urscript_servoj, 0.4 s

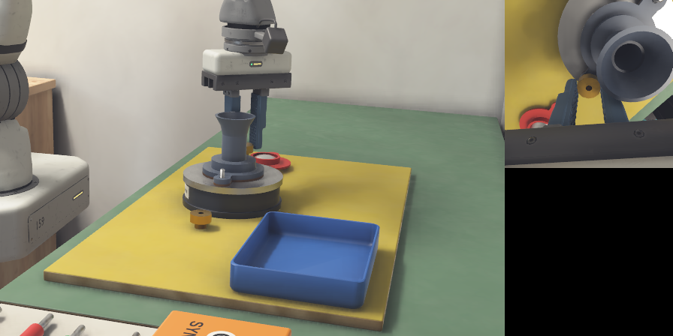R joints 17 16 107 0 57 -144, 517 -139 85, 0 0 -100, -79 -61 0, 24. Torso joints 382. Camera 694 -1129 325, -16 95 -27, 98 18 4
servoj([0.2954, 0.2755, 1.8645, -0.0013, 0.9988, -2.5197])
rq_move(200)
set_torso([0.382])

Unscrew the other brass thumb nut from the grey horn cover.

servoj([0.2961, 0.2763, 1.8647, -0.0021, 0.9973, -1.8043])
rq_move(166)
